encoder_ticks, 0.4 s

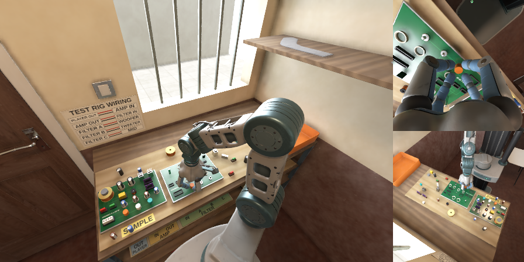R joints 65 -90 1 135 0 43 -65, 371 -36 65, 0 1 -100, -1 100 1, 28, tips 0 -23 157, 24 0 157, 0 24 157, -23 0 157. Torso joints 577. Base. Camera 15 124 717, 67 -35 -65, -46 -89 0
2787,1026,2063,3586,2043,2542,1303,28,0,-23,157,24,0,157,0,24,157,-23,0,157,577,0,0,2048

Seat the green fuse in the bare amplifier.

2801,1049,2040,3573,2042,2579,1265,29,0,-23,157,24,0,158,0,23,157,-24,0,158,577,0,0,2048
